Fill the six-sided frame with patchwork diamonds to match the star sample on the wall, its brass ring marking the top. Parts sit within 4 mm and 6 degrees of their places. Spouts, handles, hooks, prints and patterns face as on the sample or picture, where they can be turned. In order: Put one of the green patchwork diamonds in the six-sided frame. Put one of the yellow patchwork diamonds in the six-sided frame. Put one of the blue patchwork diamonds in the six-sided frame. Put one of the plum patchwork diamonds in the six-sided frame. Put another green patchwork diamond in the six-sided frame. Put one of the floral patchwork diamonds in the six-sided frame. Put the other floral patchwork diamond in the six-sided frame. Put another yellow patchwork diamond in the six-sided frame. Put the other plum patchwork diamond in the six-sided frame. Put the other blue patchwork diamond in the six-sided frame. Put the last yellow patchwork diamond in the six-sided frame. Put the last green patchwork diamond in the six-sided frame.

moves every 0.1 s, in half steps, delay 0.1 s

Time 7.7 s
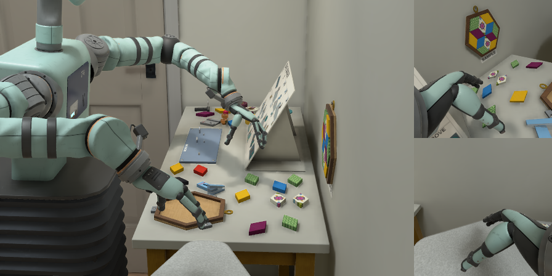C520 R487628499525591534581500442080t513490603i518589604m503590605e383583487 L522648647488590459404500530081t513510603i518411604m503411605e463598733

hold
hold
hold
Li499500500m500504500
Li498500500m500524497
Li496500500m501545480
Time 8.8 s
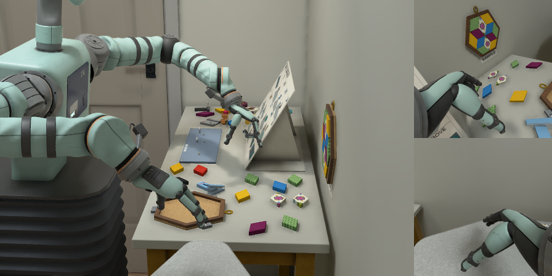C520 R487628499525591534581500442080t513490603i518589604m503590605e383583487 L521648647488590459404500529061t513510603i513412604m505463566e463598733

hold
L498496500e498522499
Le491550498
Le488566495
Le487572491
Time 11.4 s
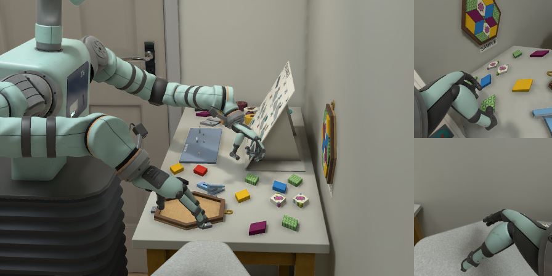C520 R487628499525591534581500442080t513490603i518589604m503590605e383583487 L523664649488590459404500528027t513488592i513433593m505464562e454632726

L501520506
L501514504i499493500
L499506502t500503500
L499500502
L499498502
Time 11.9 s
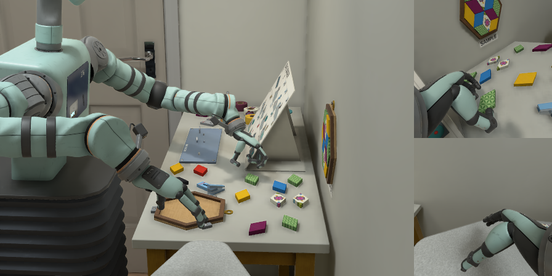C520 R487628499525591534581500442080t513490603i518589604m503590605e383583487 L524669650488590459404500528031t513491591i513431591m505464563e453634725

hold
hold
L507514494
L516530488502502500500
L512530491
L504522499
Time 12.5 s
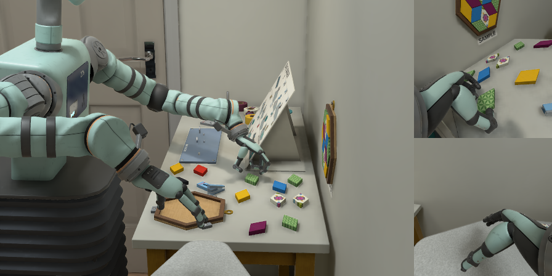C520 R487628499525591534581500441080t513490603i518589604m503590605e383583487 L526674648487591460404500529031t513491591i513431591m505464563e454635722

L497514503
L497506503
hold
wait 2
Lt501495499i501505500
hold
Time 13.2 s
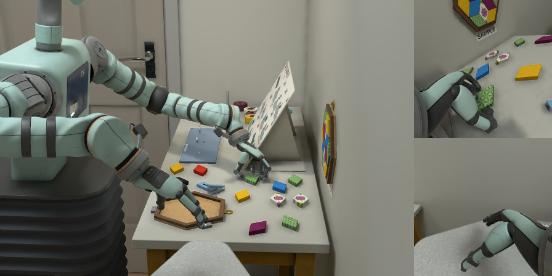C520 R487628499525591534581500442080t513490603i518589604m503590605e383583487 L527677648488591460404500529031t513491591i513431591m505464563e453637721

Lt501495500i501505500
Lt500496500i500505500
Li500505500
Lt500498500i500505500
Lt500501500i500501500
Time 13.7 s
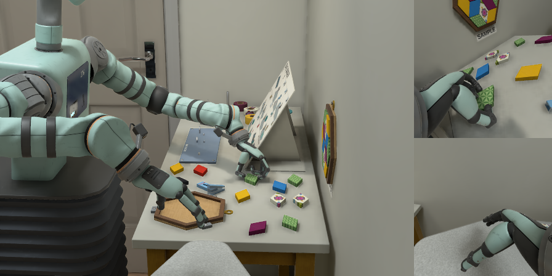C520 R487628499525591534581500442080t513490603i518589604m503590605e383583487 L527677648488591460404500529021t513484590i514438591m505464563e453637721

Li500501500m500500499
Lt500498499i500503499m500500497
hold
L498490500t500496500i500504499m500500497
L498478500m500500497
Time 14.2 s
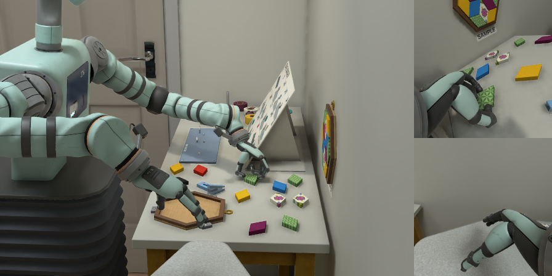C520 R487628499525591534581500442080t513490603i518589604m503590605e383583487 L527677648488591460404500529020t514484590i514439591m505464560e453637721

L493466498500502500500t500499499i501503499
L483458490500506500500m500500498
L466460479499514502500
L449472469500522502500
L436482456500528502500t500498500i500504499
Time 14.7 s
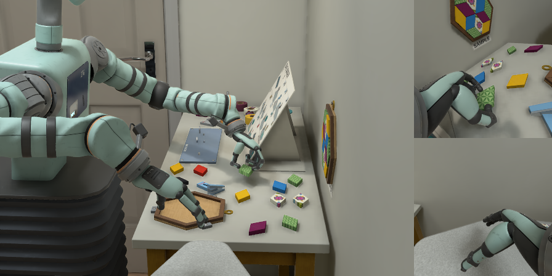C520 R487628499525591534581500442080t513490603i518589604m503590605e383583487 L521668645484591461407499536020t514484590i514439591m505464557e455634723

L425488446500532502500
L420492443500534502500t500497499i500505499m500499499
L416496442500536502500t500496499m500499498
L416498442501536504500i501506498e507514476
L417500444501536504500m500500498
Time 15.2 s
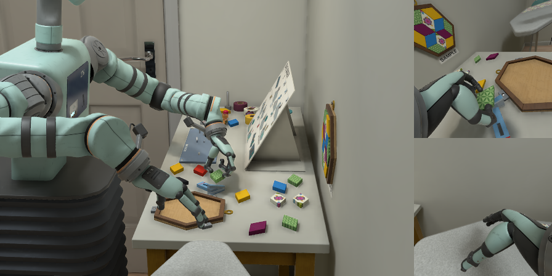C520 R487628499525591534581500442080t513490603i518589604m503590605e383583487 L500666630472591469422497563020t514484591i514440592m505463555e456634721

L416502442500536502500
L416504442500536502500t500496498m500500498
L423504446500532502500
L433506454500528502500
L449508467500522502500
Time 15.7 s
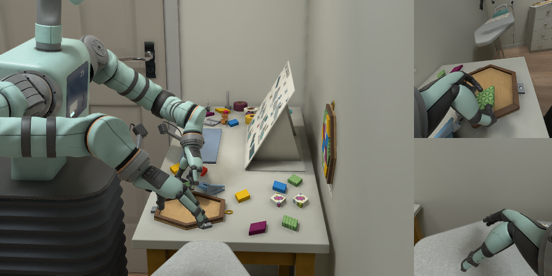C520 R487628499525591534581500441080t513490603i518589604m503590605e383583487 L478668614462591481447495585020t514484591i514440592m505463553e459638712

L466512479500516502500t500497499i501505499
L481510490500508500500t499498499i500503499m500500501
L491502498t499499499m500500503
L496498501
Lm500500503
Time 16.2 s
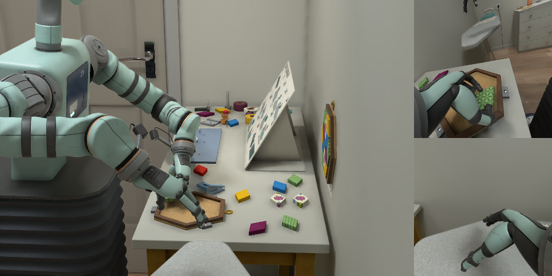C520 R487628499525591534581500442080t513490603i518589604m503590605e383583487 L472671609460590486455495589020t513484591i514439592m505463555e460640707

hold
L499498502498500500500
L499502502494500501500
L499506502492500500500
L497508503
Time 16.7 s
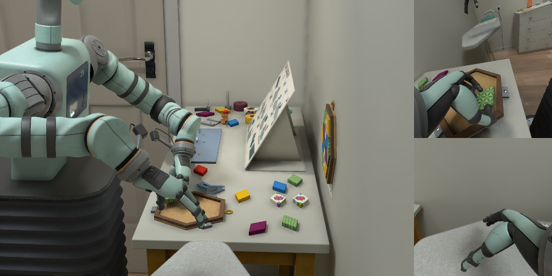C520 R487628499525591534581500442080t513490603i518589604m503590605e383583487 L472672609459590483455497589020t513484591i514440592m505463557e459641708

L497510503
L499510502
L499508502
L497504503
L497502503
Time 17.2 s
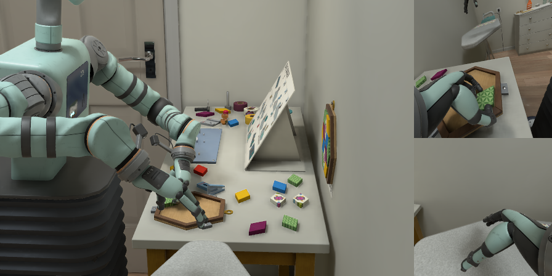C520 R487628499525591534581500442080t513490603i518589604m503590605e383583487 L471675609460590482455498590020t513484591i514440592m505463557e457643708

hold
L499500502
hold
hold
L499496502
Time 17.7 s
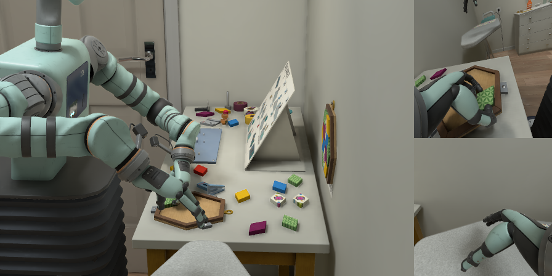C520 R487628499525591534581500442080t513490603i518589604m503590605e383583487 L471675610460590482456498590020t513484591i514440592m505463557e456643708

Lt500499500i500501500
Lt500501500i500499500
L498496500t500502500i500498500
Lt500503500i500497500
Lt500503500i500496500m500500502
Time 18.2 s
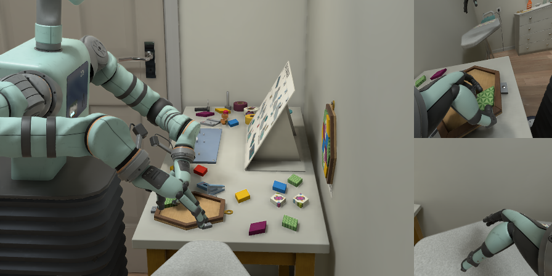C520 R487628499525591534581500442080t513490603i518589604m503590605e383583487 L471675609460590482455498590022t513485591i514438592m505463557e456643708

L499496502t500501500m500501504
L499486502t499502500i499496500m500501504
L499476504m500500503
L501474512500498500500e504494507
L505474521500494500500m500500501
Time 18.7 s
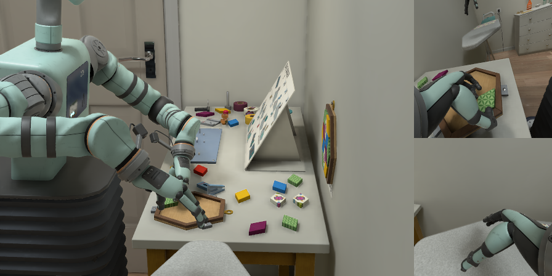C520 R487628499525591534581500442080t513490603i518589604m503590605e383583487 L471672610460590482455498589028t512489591i513433592m505463561e457642709

L512466540500488500500
L518458557500482500500t501500500
L523464579499476502500
L527474594499470502500
L528480600500466500500e445468579
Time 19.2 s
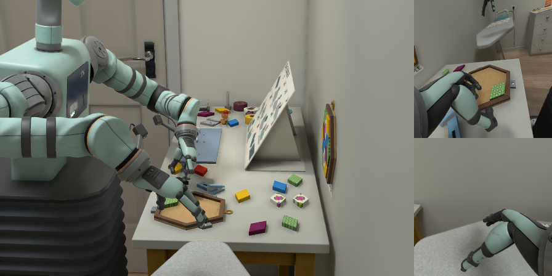C520 R487628499525591534581500442080t513490603i518589604m503590605e383583487 L477663625463589475440498580028t513489591i513433592m505464562e454636721

L529484602500466500500e440466574
L529486602500466500500e439460570
L528488600500466500500e439456562
L528490600500466500500e439454554
L528490600500464500500
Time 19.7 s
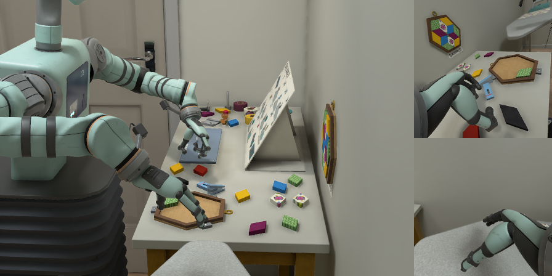C520 R487627499525591534581500442080t513490603i518589604m503590605e383583487 L485659653473589463417498556028t513489591i513433592m505464562e437625742

L528492600500464500500
L528492600500464500500
L526494599500464500500
L524496599500464500500e448458523
L522496600500464500500e454464515
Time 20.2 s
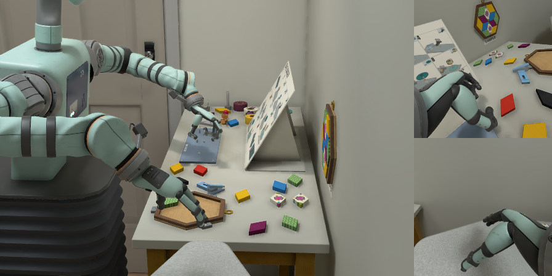C520 R487627500525591534581500442080t513490603i518589604m503590605e383583487 L493658681487589456403498525028t513489591i513433592m505464562e421610753

L522496600500462500500
L520498600500462500500
L520500598500462498500
L517502597501462498500
L516502599502462500500
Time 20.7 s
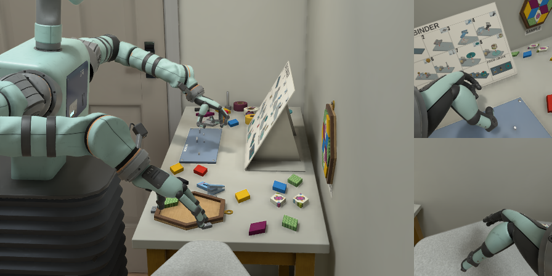C520 R487627500525591534581500442080t513490603i518589604m503590605e383583487 L500657709504588453401499489028t513489591i513433592m505464562e410600756

L512502600500462500500e471506501
L509504599500462500500
L509506599500462500500
L509506599502462500500
L505506598502462500500
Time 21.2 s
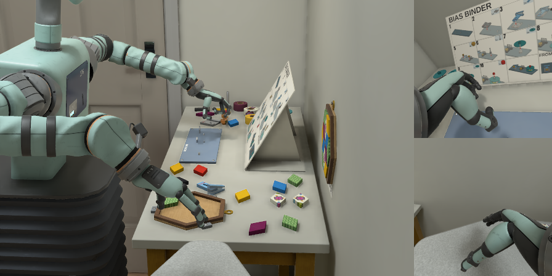C520 R487627500525591534581500442080t513490603i518589604m503590605e383582487 L503658736520588457411499455028t513489591i513433592m505464562e403600756

L503508598500462500500
L503508598500462500500
L503510598502462500500
L501510598501462498500
L499512599500462498500
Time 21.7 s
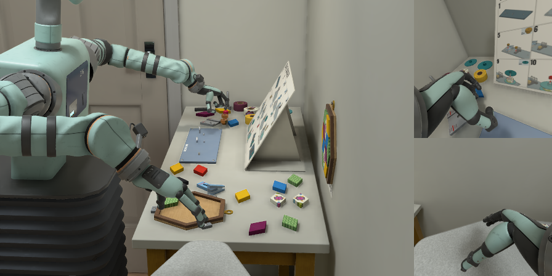C520 R487627500525591534581500442080t513490603i518589604m503590605e383582487 L505661764534588467432499427028t513489591i513433592m505464562e402604756

L499512599500462500500
L501512597502462500500
L501514597502462500500
L501516598500460500500
L502518600502460500500
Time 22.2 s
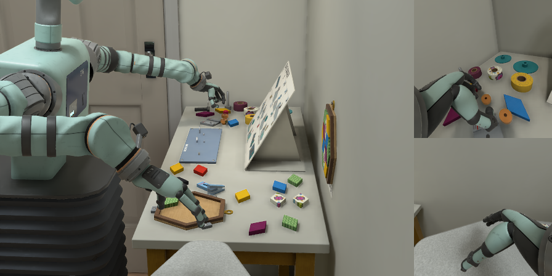C520 R487627500525591534581500442080t513490603i518589604m503590605e383582487 L506664792544588481462499408028t513489591i513433592m505464562e407610754

L503520596502464500500
L501526582502468501500
L501530564500474502500
L500526543500482500500
L499518523502490500500
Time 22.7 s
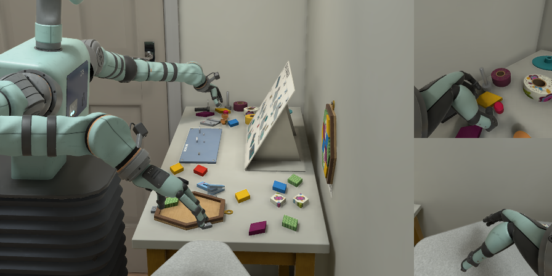C520 R487627500525591534581500442080t513490603i518589604m503590605e383582487 L506670815548587494490499401028t513489591i513433592m505464562e423618750

L500510508
L500502500500498502500
hold
hold
hold
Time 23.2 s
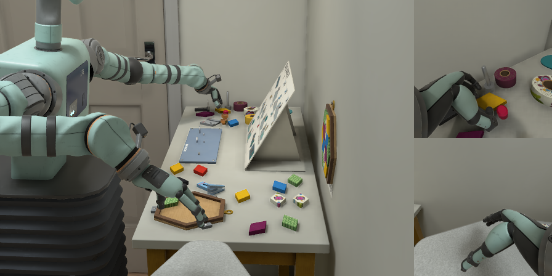C520 R487627500525591534581500442080t513490603i518589604m503590605e383582487 L506672818548588497493500400028t513489591i513433592m505464562e428619748

L500498498
L500502498
L501510498
L501514498
L500512500
L498508500
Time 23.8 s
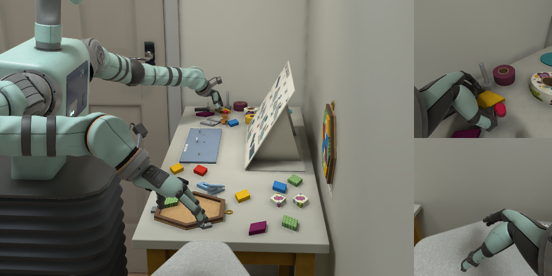C520 R487627500525591534581500442080t513490603i518589604m503590605e383582487 L507675817548588497493500400028t513489591i513433592m505464562e430620747

L498504499
L498500499
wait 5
L500496498
hold
L498496499
hold
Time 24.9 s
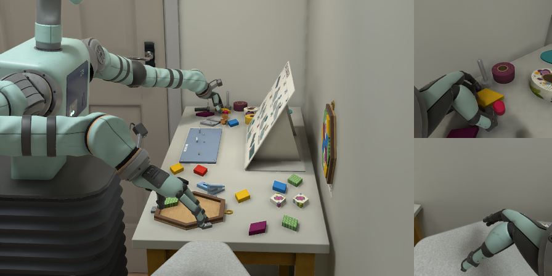C520 R487627500525591534581500442080t513490603i518589604m503590605e383582487 L507677817548588497493500400028t513489591i513433592m505464562e431621746

Lt500497500i500503500
Lt501494500i501505500
Li501505500
Li501505500
Li501505500
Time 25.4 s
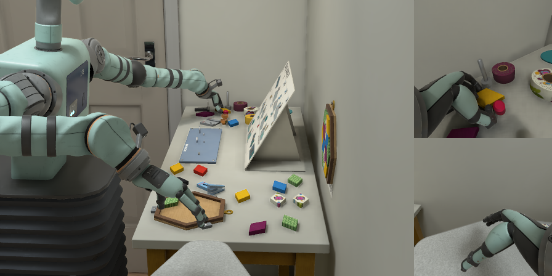C520 R487627500525591534581500442080t513490603i518589604m503590605e383582487 L507677817548588497493500400022t514484591i514437592m505464562e431621746

Lt499501500i500501500
Lt499501499i500502499
Lt499499499i500504498m500500497
L500496498
L500484498t500496499i501506499
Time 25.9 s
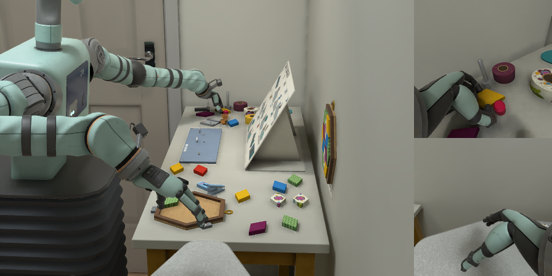C520 R487627500525591534581500442080t513490603i518589604m503590605e383582487 L507677817548588497493500400020t513484590i514439591m505464560e431621746

L498470499t500498499i500504499m500500497
L498460499t500499499
L497454497
L499460488500504498500i501504499
L499470480500508498500
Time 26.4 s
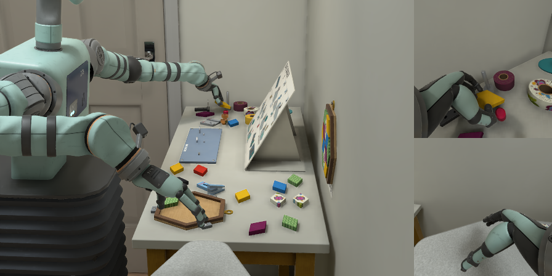C520 R487627500525591534581500442080t513490603i518589604m503590605e383582487 L507668817548588497493500400020t514484591i514439592m505463557e427618749

L501470461500516500500
L502468440500522500500
L501472419500530500500
L502478407498536500500t500498500i500504499e452472516
L501484403498536500500t500497499i500505498m500499499e458470512
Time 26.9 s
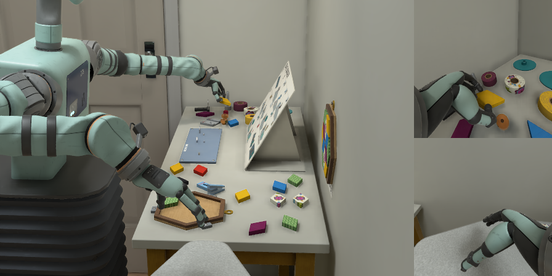C520 R487627500525591534581500442080t513490603i518589604m503590605e383582487 L508661801546588487473501404020t514484591i514439592m505464557e415613753

L503486403498536500500
L503488403498538499500t500496498i501506498m500500498
L502490405498538499500m500500498
L502490405498538500500t500496499m500500498
L502490405498538500500
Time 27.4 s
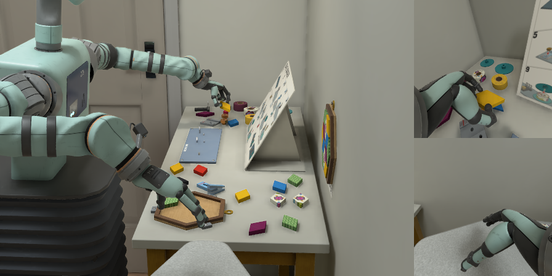C520 R487627500525591534581500442080t513490603i518589604m503590605e383583487 L509659773539588472442500419020t514484591i514439592m505463555e406607755

L500492405498538500500
L500492405498538500500
L500492405498538500500
L498494406500538500500
L496496406500536498500m500499499
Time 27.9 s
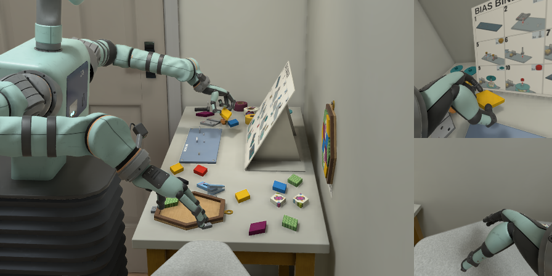C520 R487627500525591534581500442080t513490603i518589604m503590605e383583487 L510658747526588460417499444020t514484591i514440592m505463554e406604756

L496496404498536499500
L496496404498538500500
L494496407498538500500
L494498407498536500500
L492498407498536500500
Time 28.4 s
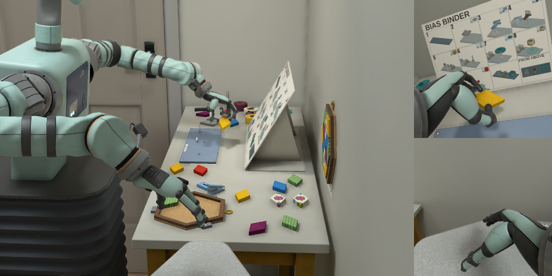C520 R487627500525591534581500441080t513490603i518589604m503590605e383583487 L508658720510588453403499476021t514484591i514440592m505462553e410605755

L490498406500538500500e531528491
L487500404500538500500
L488502406498536500500
L488502406498536500500
L485502405500538500500
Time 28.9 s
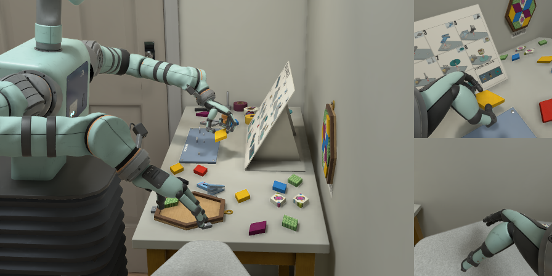C520 R487627500525591534581500441080t513490603i518589604m503590605e383583487 L505659694493588453401498510021t514484591i514440592m505462553e419612753

L481502406500538500500
L481502406498536500500
L481504406498536500500
L479506406500536500500e550542461
L478506407500536500500e551542455
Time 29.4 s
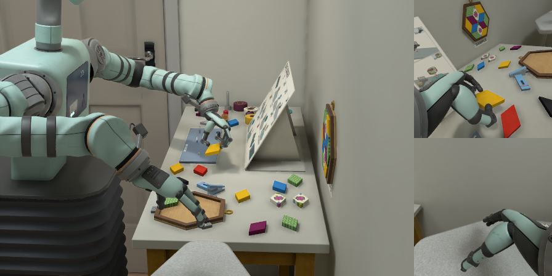C520 R487627500525591534581500441080t513490603i518589604m503590605e383583487 L500661667477588459411497545021t514484591i514440592m505462553e432621746

L478506407498536500500
L477506405498536500500
L475508405500536500500
L475508405500534500500
L475510405500534500500
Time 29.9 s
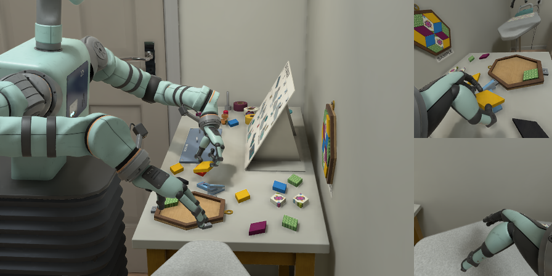C520 R487628499525591534581500441080t513490603i518589604m503590605e383583487 L494664641463588469431497573021t514484591i514440592m505462553e448631731

L474512408500534500500
L476518419500530500500e536526428
L480520435498524499500t499496498
L485516456498516499500
L490512478500510500500
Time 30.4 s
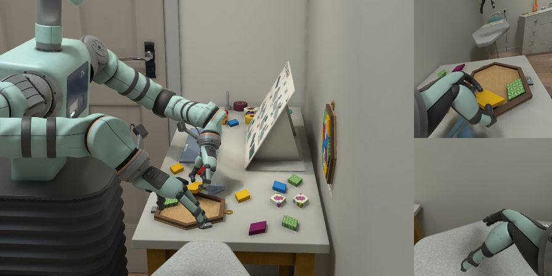C520 R487628499525591534581500441080t513490603i518589604m503590605e383583487 L488669618456588481455497589021t514484591i514440592m505462553e460637712

L494506491t499497498i501505498
Lt499498499i501504499m500501501
Lt499499499m500501502
Lm500501503
hold
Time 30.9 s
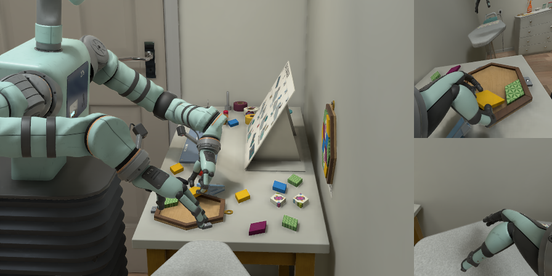C520 R487628499525591534581500442080t513490603i518589604m503590605e383583487 L487671616455588482457497590020t513484591i514439592m505463554e461638709

hold
L499498504
L499498506
hold
hold
hold
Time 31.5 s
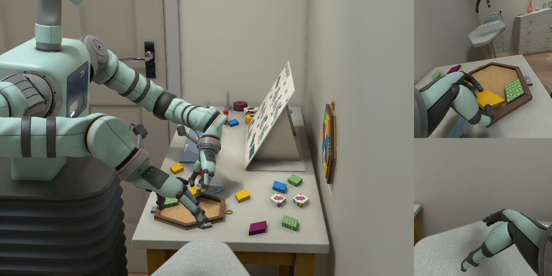C520 R487628499525591534581500442080t513490603i518589604m503590605e383583487 L487671617455588482457497590020t513484591i514440592m505463556e461638709

L500500502497504505500
L500504502494506510500
L500506502
L500508502
L499508502
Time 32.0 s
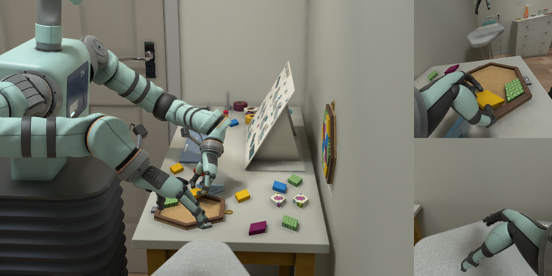C520 R487628499525591534581500442080t513490603i518589604m503590605e383583487 L488672617451585481460497591020t513484591i514440592m505463556e461639708

L497508503
L495506503
L495504505
L497504505
L497502505
